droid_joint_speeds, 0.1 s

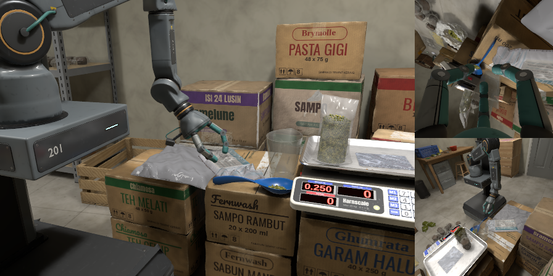R joints -72 62 117 -118 45 75, 346 385 480, 63 -1 -78, -1 100 -2, 37, tips 0 -28 146, 22 13 146, -22 13 146. Torso joints 274. Camera 658 -491 826, -35 89 -30, 93 36 -2

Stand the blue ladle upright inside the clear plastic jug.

[0.00, 0.00, 0.00, 0.00, 0.00, 0.00, 0.69, 0.000, 0.000, 0.000, 0.000, 0.000, 0.000, 0.000, 0.000, 0.000, 0.000]
